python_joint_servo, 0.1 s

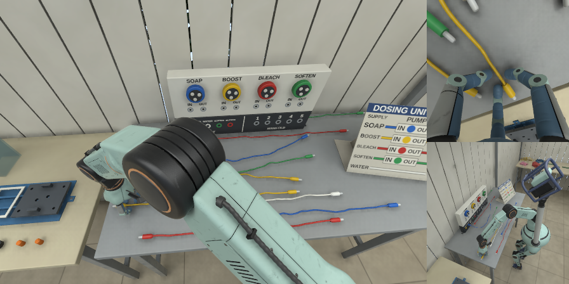R joints -50 49 78 -8 48 -63, 367 469 15, 1 1 -100, -48 88 0, 25, tips 0 -20 146, 18 11 146, -18 11 147. Torso joints 278. Base. Head -6 49. Camera 50 202 676, 66 -7 -75, -10 -99 0
arm.servo_j([-0.879, 0.848, 1.359, -0.145, 0.838, -1.099])
arm.gripper.move(0.025)
arm.move_thumb(0.000, -0.020, 0.146)
arm.move_index(0.018, 0.011, 0.146)
arm.move_middle(-0.018, 0.011, 0.147)
torso.move(0.278)
base.move(0.000, 0.000, 0.000)
head.move(-0.102, 0.851)

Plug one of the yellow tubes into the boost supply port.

arm.servo_j([-0.880, 0.855, 1.354, -0.147, 0.836, -1.097])
arm.gripper.move(0.017)
arm.move_thumb(0.000, -0.015, 0.146)
arm.move_index(0.015, 0.009, 0.146)
arm.move_middle(-0.014, 0.008, 0.147)
